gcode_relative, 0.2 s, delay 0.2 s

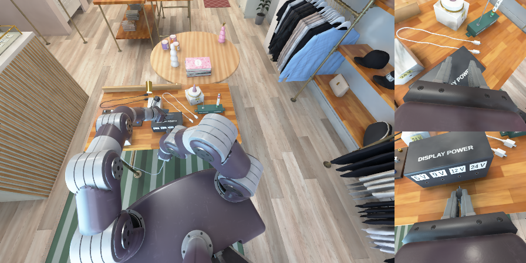R 486 -53 840, 73 -25 -64, -33 -95 0, 12. L 596 -97 924, 28 -69 -67, -93 -37 -1, 40. Base. Camera 5 -27 1668, 47 -20 -86, -40 -92 0

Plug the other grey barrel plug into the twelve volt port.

T1 G91 G1 X-0.1 Y0.3 Z-0.1 A0.0 B0.0 C0.0 S0.0
T2 G91 G1 X0.6 Y0.5 Z-0.2
